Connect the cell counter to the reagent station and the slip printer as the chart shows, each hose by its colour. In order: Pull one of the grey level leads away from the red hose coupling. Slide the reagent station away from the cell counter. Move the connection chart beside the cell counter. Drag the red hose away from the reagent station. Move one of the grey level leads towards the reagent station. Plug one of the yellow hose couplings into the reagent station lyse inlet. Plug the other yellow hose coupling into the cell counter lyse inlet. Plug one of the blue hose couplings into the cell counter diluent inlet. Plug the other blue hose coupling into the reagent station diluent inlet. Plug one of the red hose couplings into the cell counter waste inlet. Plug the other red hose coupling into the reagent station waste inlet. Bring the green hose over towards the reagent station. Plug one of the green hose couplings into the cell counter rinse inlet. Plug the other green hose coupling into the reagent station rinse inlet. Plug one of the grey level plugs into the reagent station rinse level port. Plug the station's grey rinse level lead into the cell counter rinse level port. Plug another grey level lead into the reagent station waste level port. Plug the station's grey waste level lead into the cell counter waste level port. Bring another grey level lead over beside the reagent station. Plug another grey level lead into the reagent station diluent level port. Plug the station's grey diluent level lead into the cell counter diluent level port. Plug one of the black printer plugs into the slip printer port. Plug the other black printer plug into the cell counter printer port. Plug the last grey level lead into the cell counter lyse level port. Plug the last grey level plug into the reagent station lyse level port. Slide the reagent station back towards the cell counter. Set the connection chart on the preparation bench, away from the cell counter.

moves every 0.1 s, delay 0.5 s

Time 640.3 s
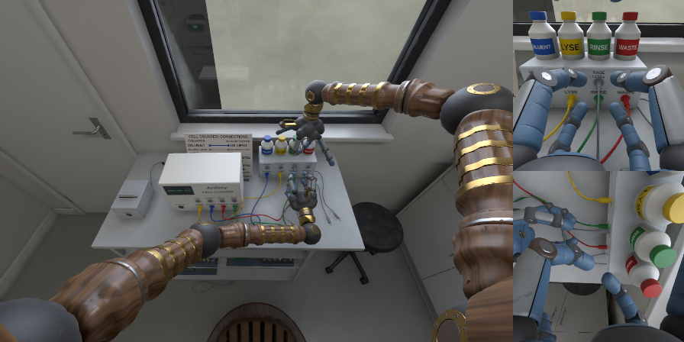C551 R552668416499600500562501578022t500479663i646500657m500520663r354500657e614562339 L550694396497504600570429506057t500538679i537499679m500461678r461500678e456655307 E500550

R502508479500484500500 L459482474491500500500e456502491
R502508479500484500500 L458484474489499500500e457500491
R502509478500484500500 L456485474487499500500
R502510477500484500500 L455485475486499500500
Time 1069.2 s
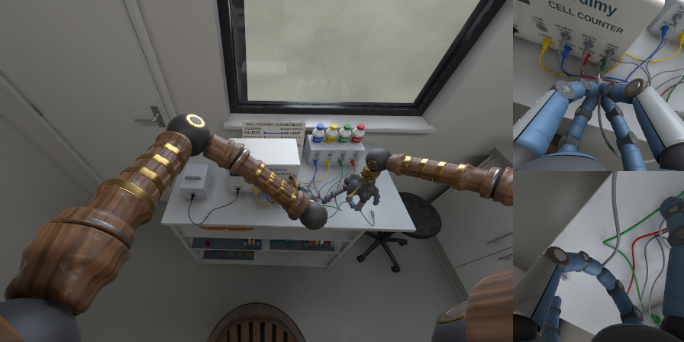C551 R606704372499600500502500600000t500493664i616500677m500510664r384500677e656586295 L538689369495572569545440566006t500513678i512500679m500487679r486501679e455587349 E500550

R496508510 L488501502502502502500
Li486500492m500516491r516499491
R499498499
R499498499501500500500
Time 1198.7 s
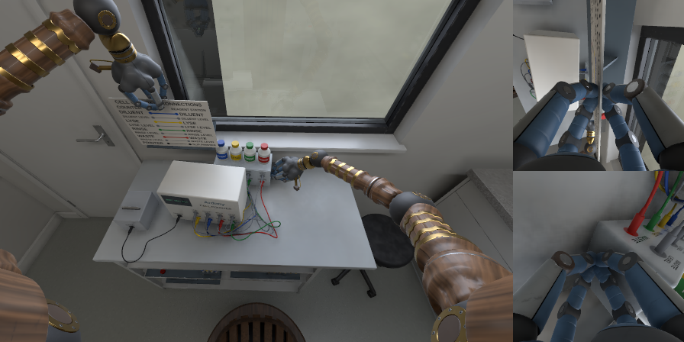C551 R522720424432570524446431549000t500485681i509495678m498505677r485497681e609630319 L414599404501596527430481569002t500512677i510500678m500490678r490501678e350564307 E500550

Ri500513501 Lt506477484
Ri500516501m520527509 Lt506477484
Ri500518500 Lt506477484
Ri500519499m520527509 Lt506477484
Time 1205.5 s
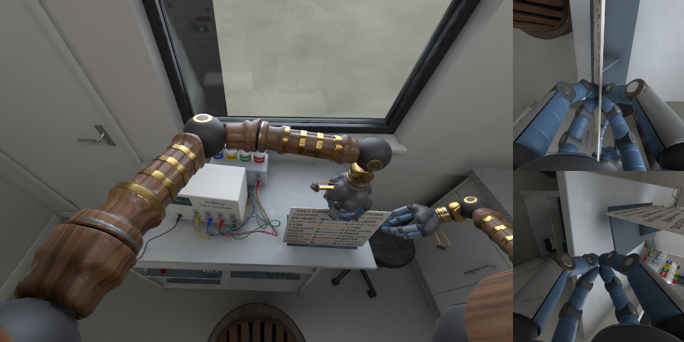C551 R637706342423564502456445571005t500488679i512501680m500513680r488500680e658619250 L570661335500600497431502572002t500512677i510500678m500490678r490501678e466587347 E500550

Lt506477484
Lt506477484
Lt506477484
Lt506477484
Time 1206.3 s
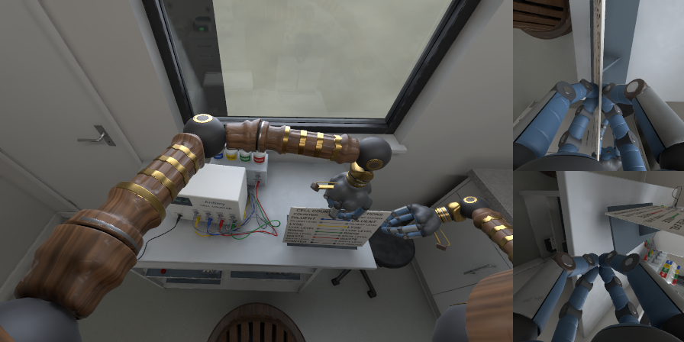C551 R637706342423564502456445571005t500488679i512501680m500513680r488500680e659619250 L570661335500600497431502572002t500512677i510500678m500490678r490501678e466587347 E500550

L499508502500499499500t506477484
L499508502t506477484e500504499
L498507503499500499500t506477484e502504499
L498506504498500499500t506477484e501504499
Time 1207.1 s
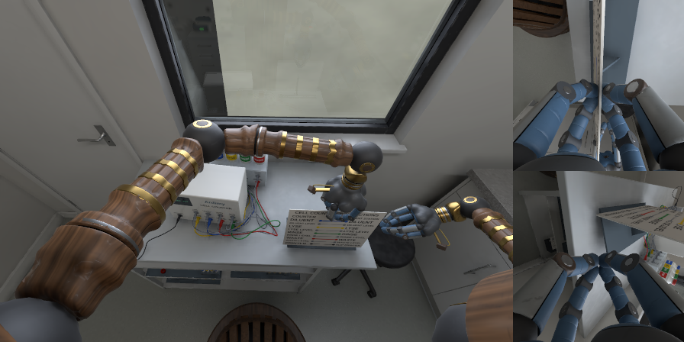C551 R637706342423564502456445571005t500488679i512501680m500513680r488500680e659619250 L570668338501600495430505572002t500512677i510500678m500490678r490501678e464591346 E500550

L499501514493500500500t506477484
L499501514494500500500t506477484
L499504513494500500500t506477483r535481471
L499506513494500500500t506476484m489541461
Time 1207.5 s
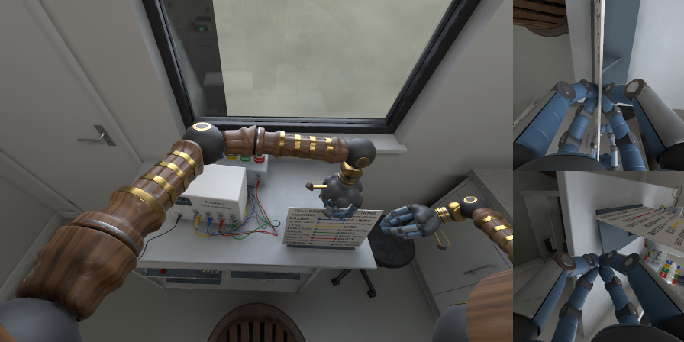C551 R637706342423564502456445571005t500488679i512501680m500513680r488500680e659619250 L570670342501599488430510571002t500512677i510500678m500490678r490501678e464593346 E500550

L499505513494500500500t506476483
L499504512495500500500t506476483e512501496
L500503509496500500500t506476483e513499496
L499503507497500500500t506476483e511501496
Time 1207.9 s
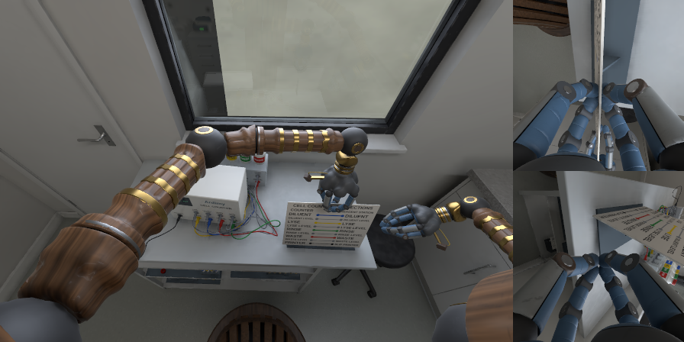C551 R637706342423564502456445571005t500488679i512501680m500513680r488500680e659619250 L570672348501597477431517570002t500513678i510501677m500491677r489501679e466595345 E500550

L499502505497500500500t506476483e511501496
L499501504t506476483
Lt506476483r536481470
L498500500500500500500t506476483m489541462
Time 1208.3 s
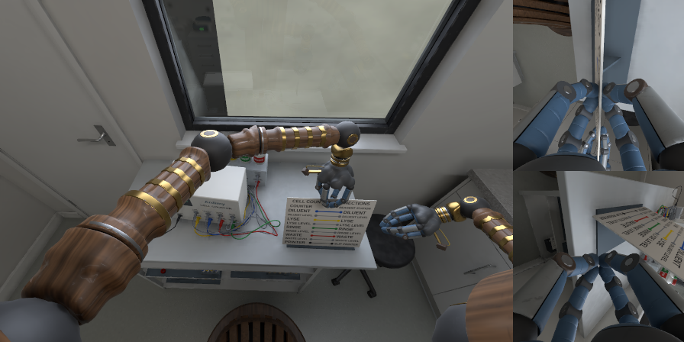C551 R637706342423564502456445571005t500488679i512501680m500513680r488500680e659619250 L570674354501595468431523568002t500513678i510501677m500491677r489501679e470596343 E500550

Lt506476483
Lt506476483
L499499499t504479486i464512469m491537468r534488473
Lt502491495i483504489m496517489r514496492
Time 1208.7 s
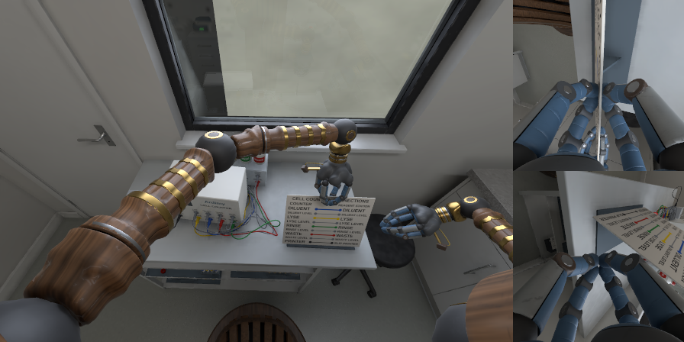C551 R637706342423564502456445571005t500488679i512501680m500513680r488500680e659619250 L570675356501594465431525567002t500513678i510501677m501491677r489501678e472597343 E500550

Lt500501500i500500501m500499500r499500500
Lt500501500i501500500
Lt500501500i501500500m499499500r498499500
Lt500502500i501501499m499499499r498499500
Lt500504500i504501499m499496499r495499500
Lt500512499i512501499m499488499r486499499
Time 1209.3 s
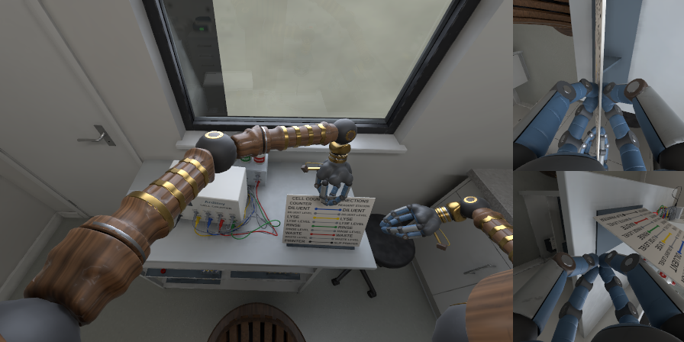C551 R637706342423564502456445571005t500488679i512501680m500513680r488500680e659619250 L570675356501594465431526567004t500514678i511501678m501490677r488502679e472597343 E500550

Lt500515500i519501499m499481500r484499500
Lt500510500i519500499m498480500r487499500
Li511500501m499489502r493499501
Li502499502m500498502
Li497500502
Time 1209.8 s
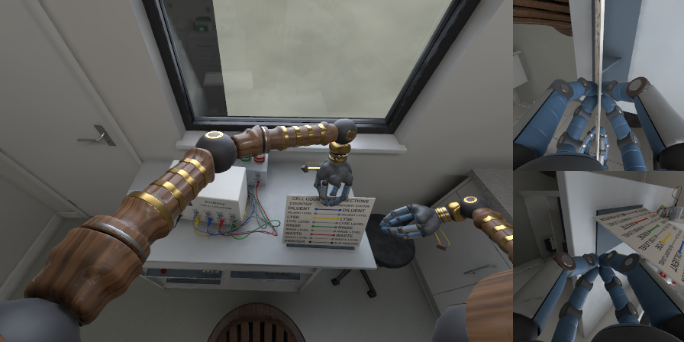C551 R637706342423564502456445571005t500488679i512501680m500513680r488500680e659619250 L570675356501594465431526567012t500518679i515500678m501486677r485501679e472597343 E500550

Lm500503500
Lm500502500
Li499500500
hold
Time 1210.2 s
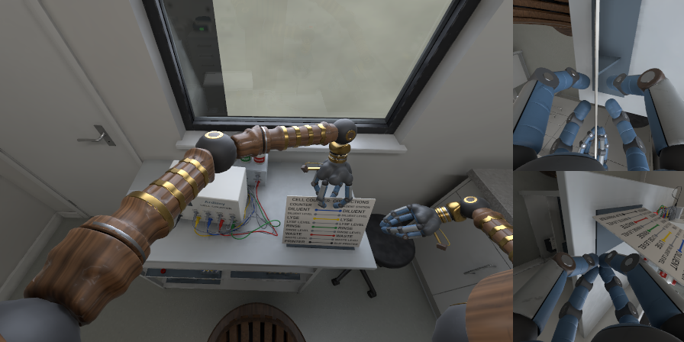C551 R637706342423564502456445571005t500488679i512501680m500513680r488500680e659619250 L570675356501594465431525567043t500530678i534500677m500467678r471500679e472597343 E500550

hold
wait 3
L499493501
L499485504
L498479507
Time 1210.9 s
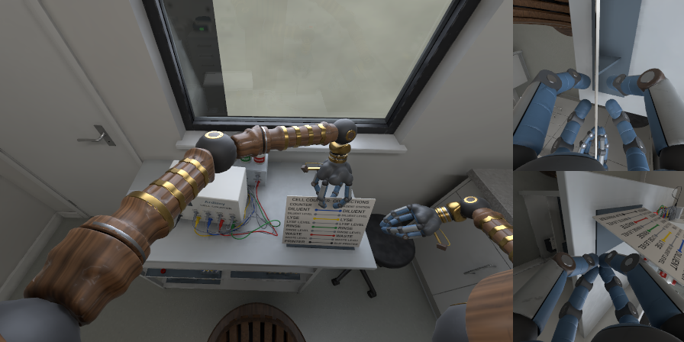C551 R637706342423564502456445571005t500488679i512501680m500513680r488500680e659619250 L570675356501594465431525567040t500530678i530500679m500470679r470500679e472597343 E500550

L497476508
L493469512
L486461515e495478506
L474460515501500500500e482477510
L464463515e472482510
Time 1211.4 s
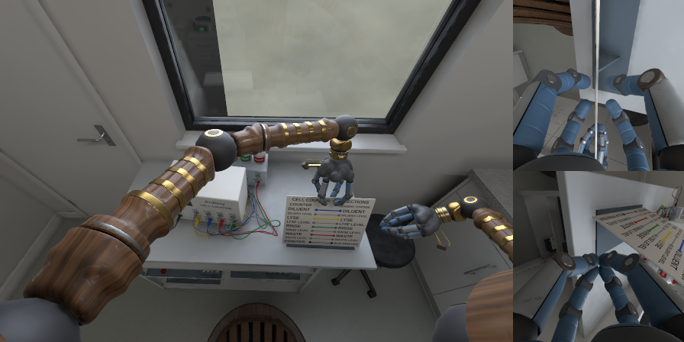C551 R637706342423564502456445571005t500488679i512501680m500513680r488500680e659619250 L570670358501594465431526567040t500530678i530500679m500470679r470500679e472594343 E500550

L457468514502500500500e466486510
L454470513503500500500e463487509
L453473512503501500500e463488507
L453474511502501500500e464488505
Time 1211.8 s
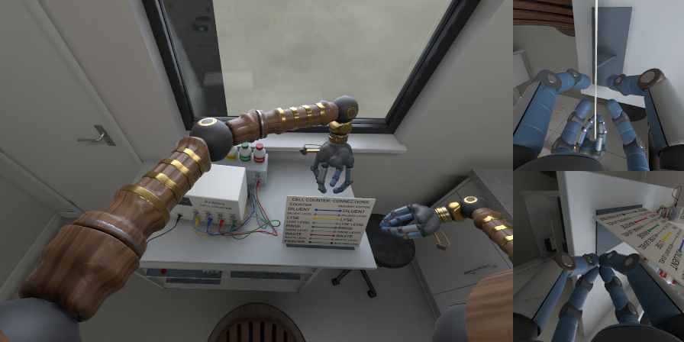C551 R637706342423564502456445571005t500488679i512501680m500513680r488500680e658619250 L564655364501594466430525567040t500530678i530500679m500470679r470500679e466586347 E500550

L452476510502500501500e461489502
L450479509503500501500e459490500
L448482508503500501500e460490499
L447483507503500500500e459491497
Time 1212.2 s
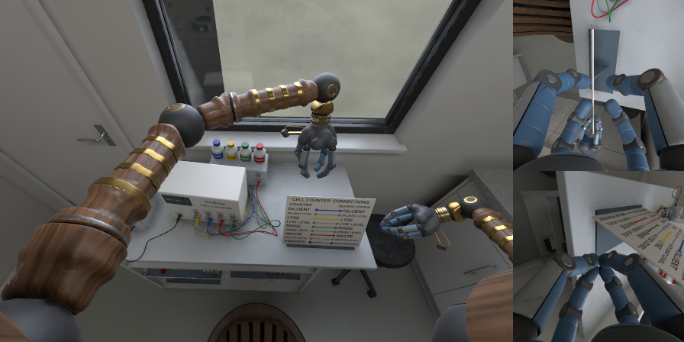C551 R637706342423564502456445571005t500488679i512501680m500513680r488500680e659619250 L546642370501596471431522569040t500530678i530500679m500470679r470500679e448580351 E500550

L447485506503500500500e457480495
L447487505503500501500e456475492
L446489504502500501500e459487490
L446491503502501500500e457494487
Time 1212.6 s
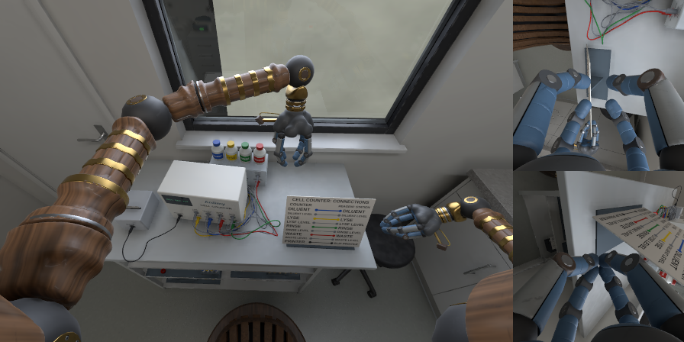C551 R637706342423564502456445571005t500488679i512501680m500513680r488500680e659619250 L524632375501597475430518570040t500530678i530500679m500470679r470500679e427575351 E500550

L445493502503500500500e457495485
L445493502503500501500e459496484
L445494502503500501500e460498481
L445495501503500500500e461498479
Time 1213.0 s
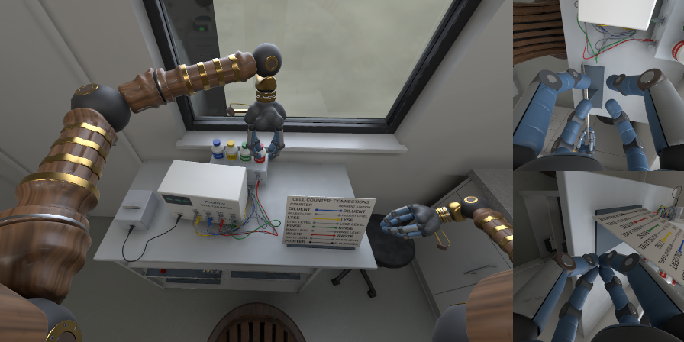C551 R637706342423564502456445571005t500488679i512501680m500513680r488500680e659619250 L501627378501598480430515570040t500530678i530500679m500470679r470500679e406568347 E500550

R493499499 L445496501503500500500
R487499498 L445497500503500501500
R484500497 L445498500503500501500e466501476
R483500498 L445499500503500501500e467499474
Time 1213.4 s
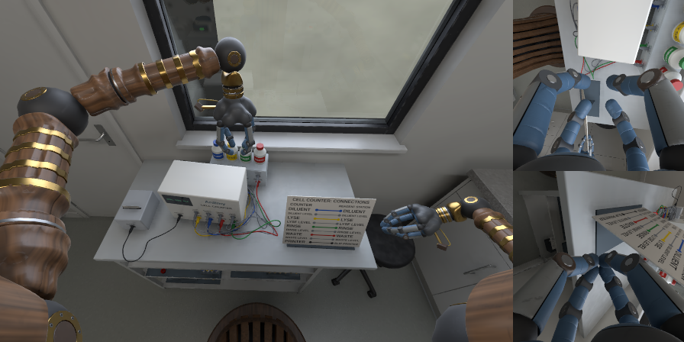C551 R638706342423564502456445571005t500488679i512501680m500513680r488500680e659619250 L478624379501599485431511571040t500530678i530500679m500470679r470500679e386566338 E500550

R483500498 L445499500503500501500e469499473
R484500498 L445499500502500500500e471500472
R484499498 L452499499e476500476
R484500498 L461500499
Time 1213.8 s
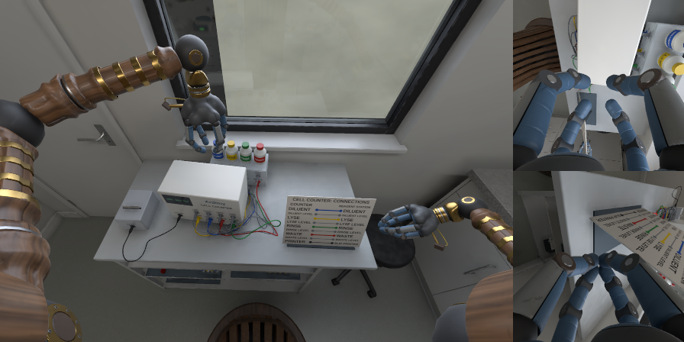C551 R633706342423564502456445571005t500488679i512501680m500513680r488500680e659620248 L454623380501600490431508572040t500530678i530500679m500470679r470500679e369566326 E500550

R489500498 L471500500
L478499500
L487499499
hold
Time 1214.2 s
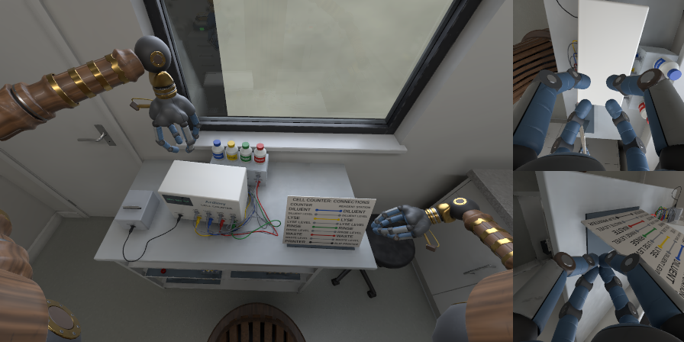C551 R627707342423564502456445571005t500488679i512501680m500513680r488500680e659621246 L431623380501600493431506572040t500530678i530500679m500470679r470500679e356567313 E500550

hold
R494499499
R488499500
R486499500
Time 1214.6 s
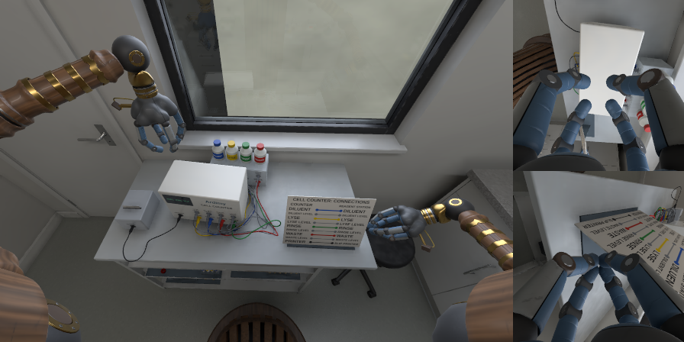C551 R624707341423564502456445571005t500488679i512501680m500513680r488500680e659622245 L422623381501600493431505572040t500530678i530500679m500470679r470500679e352567308 E500550

R486498499e501499503
R487499499e501499502
R486499499500500500500
R486499499
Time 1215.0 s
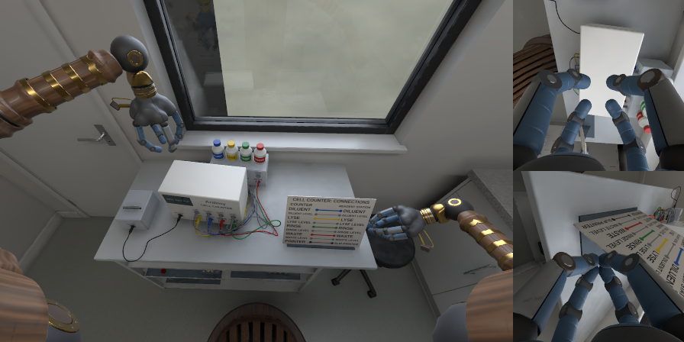C551 R622707342423564502456445571005t500488679i512501680m500513680r488500680e658622245 L422623381500600493431505572040t500530678i530500679m500470679r470500679e351567308 E500550

R485499500
R485499500
R486499499
R486499499
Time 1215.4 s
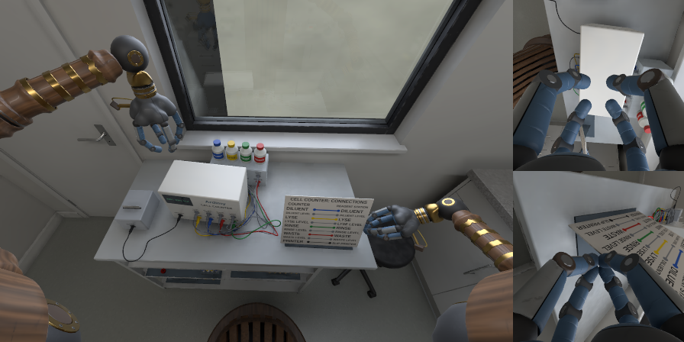C551 R616707342423564502456445571005t500488679i511500679m500513680r488500680e658622244 L422623381500600493431505572040t500530678i530500679m500470679r470500679e351567308 E500550

R487499499
R491499499
hold
hold
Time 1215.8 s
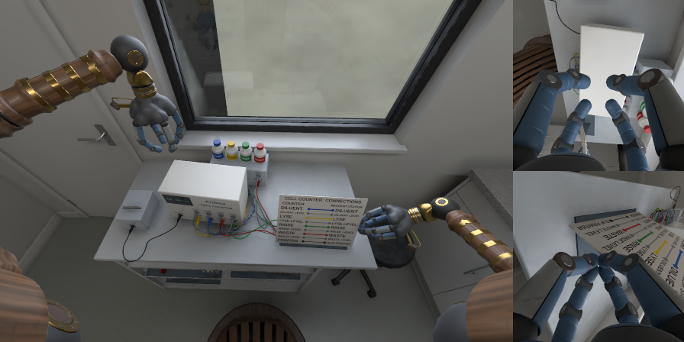C551 R611707342423564502456445571005t500488680i511500679m500513680r488500680e658624243 L422623381500600493431505572040t500530678i530500679m500470679r470500679e352567308 E500550

hold
R494499500
R489499500e500499505
R486499500
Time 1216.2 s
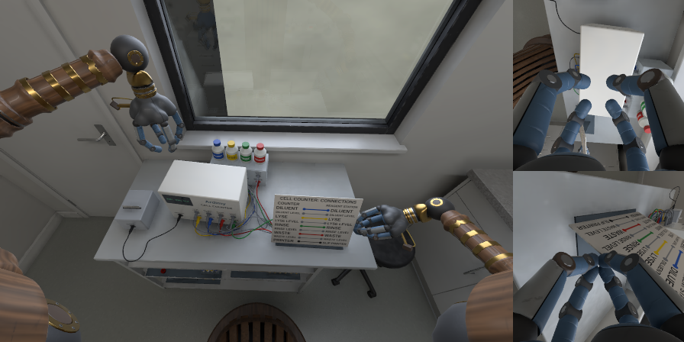C551 R607707342423564502456445571005t500488680i511500679m500513680r488500680e657624243 L422623381500600493431505572040t500530678i530500679m500470679r470500679e352567308 E500550

R485499499i498500499
R485499499
R486499500i499500500
R486499500
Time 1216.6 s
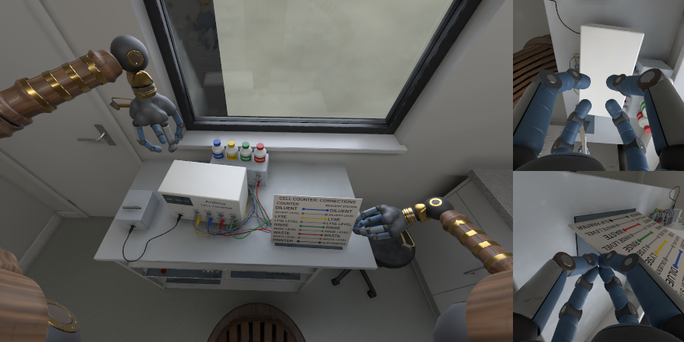C551 R605707342423564502456445571005t500488680i511500679m500513680r488500680e657624243 L422623381500600493431505572040t500530678i530500679m500470679r470500679e351567308 E500550

R487499500
R491499499
hold
hold
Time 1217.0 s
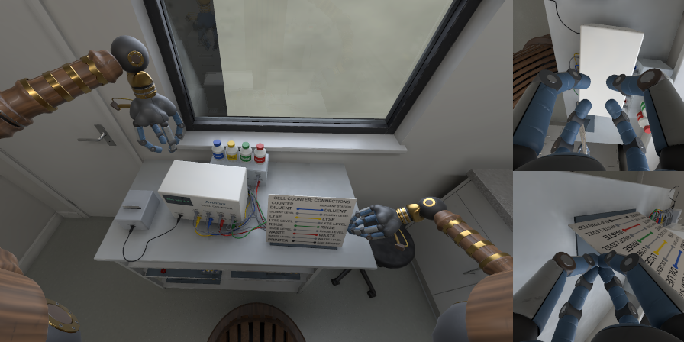C551 R600707342423564502456445571005t500488680i511500679m500513680r488500680e656625243 L422623381500600493431505572040t500530678i530500679m500470679r470500679e352567308 E500550

Ri499500499
R502499499 L500500500
R512497499 L503502503501500500500
R524494499e506491504 L507505507
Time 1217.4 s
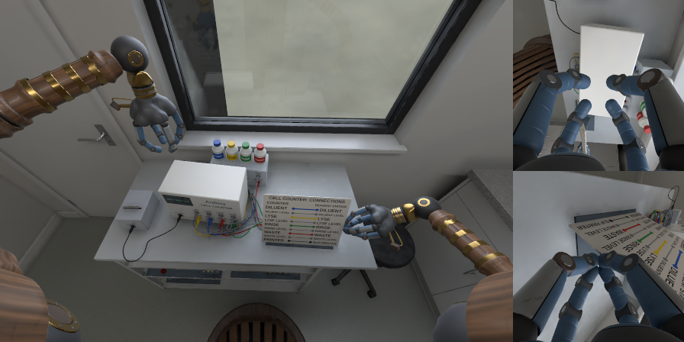C551 R596707342423564502456445571005t500488680i511500680m500513680r488500680e656626243 L422623381500600493431505572040t500530678i530500679m500470679r470500679e352567308 E500550

R533485498500500498500 L514509513501500500500
R536476497499500495500 L520512519e518502521
R532468497500500493500 L522514521502500501500e521502523
R526462497500500491500 L522514521503500501500
R521457497500500490500e515461498 L522513521503500500500
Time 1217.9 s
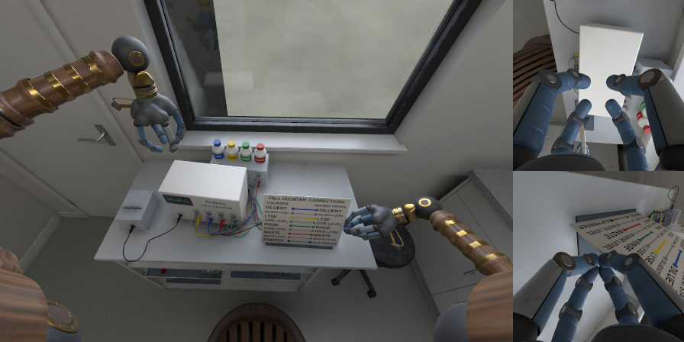C551 R600706342423564502456445571005t500488680i512500680m500513680r488500680e657625243 L423624382500600494431505572040t500530678i530500679m500470679r470500679e353568310 E500550

R517455497499499490500e515459499 L521515521
R513455498499499489500e514459500 L521515522502500500500
R510455499500500489500e512461500 L521514522503500500500
R508453499500500490500e510460501 L519511519
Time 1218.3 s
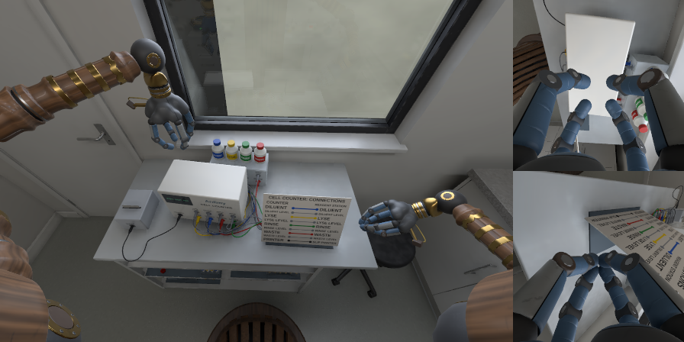C551 R614694341429570502452449571005t500488680i512500680m500513680r488500680e663612239 L431629391500600495431503572040t500530678i530500679m500470679r470500679e361568319 E500550

R506455498500500491500e508462502 L515510514502500500500
R504464498500500493500 L510507510502500500500
R502475499500500495500 L507505507
R500487499 L504502503
